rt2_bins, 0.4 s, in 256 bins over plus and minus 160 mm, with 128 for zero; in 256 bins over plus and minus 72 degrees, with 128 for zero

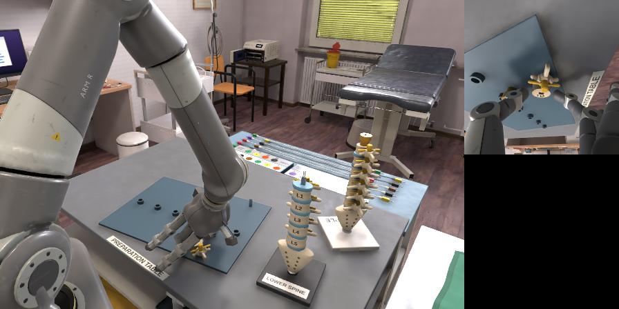R 436 208 820, -5 42 -91, -100 -6 3, 46, tips 0 -37 175, 30 124 158, 0 32 177, -30 120 161. Base. Camera 111 -409 1405, 52 74 -43, 82 -57 1

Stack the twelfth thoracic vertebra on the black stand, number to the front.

0 128 128 125 128 128 128 191 128 130 128 128 129 127 128 125 128 128 129 127 128 128 128
